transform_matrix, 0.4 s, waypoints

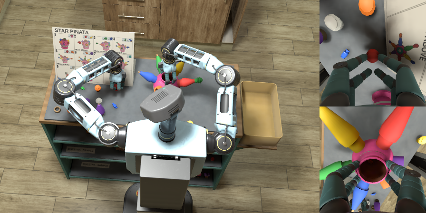R 489 5 1037, 0 0 -100, -94 -33 0, 53, tips 19 -35 131, 19 35 131, -19 35 131, -19 -35 131. L 480 256 938, -1 -6 -100, 98 -18 0, 20, tips 19 18 131, 19 -19 131, -19 -9 128, -19 11 128. Base. Camera -635 45 2566, 53 -1 -85, 5 -100 4
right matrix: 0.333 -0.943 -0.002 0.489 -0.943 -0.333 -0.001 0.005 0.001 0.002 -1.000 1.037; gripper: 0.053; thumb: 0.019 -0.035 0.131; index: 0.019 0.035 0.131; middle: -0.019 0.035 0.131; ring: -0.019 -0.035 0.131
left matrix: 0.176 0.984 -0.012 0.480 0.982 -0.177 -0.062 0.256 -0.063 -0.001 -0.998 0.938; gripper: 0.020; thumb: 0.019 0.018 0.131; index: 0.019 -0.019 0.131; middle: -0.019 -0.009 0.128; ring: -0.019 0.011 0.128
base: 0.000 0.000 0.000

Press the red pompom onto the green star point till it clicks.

right matrix: 0.698 -0.716 0.004 0.488 -0.716 -0.698 -0.003 0.004 0.005 0.000 -1.000 1.041; gripper: 0.039; thumb: 0.018 -0.022 0.128; index: 0.022 0.015 0.128; middle: -0.016 0.015 0.128; ring: -0.016 -0.014 0.126
left matrix: 0.138 0.989 -0.058 0.488 0.909 -0.149 -0.389 0.254 -0.393 0.001 -0.920 0.995; gripper: 0.017; thumb: 0.019 0.016 0.130; index: 0.019 -0.017 0.130; middle: -0.019 -0.015 0.130; ring: -0.019 0.017 0.130
